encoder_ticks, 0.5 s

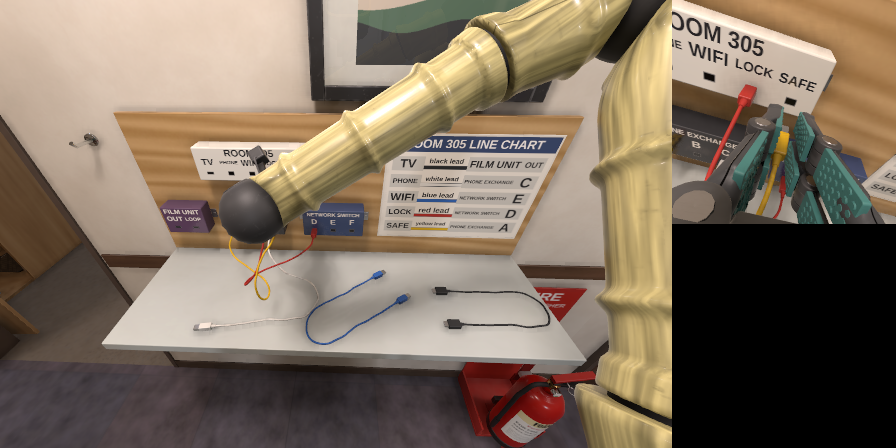R joints 136 20 64 131 54 89 122, 660 29 301, 93 -14 -33, -15 -99 0, 14. Torso joints 559. Head -7 36. Camera 137 -11 574, 80 -10 -59, -13 -99 0
3590,2271,2782,3535,2661,3063,3435,14,559,1964,2459

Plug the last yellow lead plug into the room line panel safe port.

3587,2301,2768,3502,2633,3006,3382,0,560,1964,2459
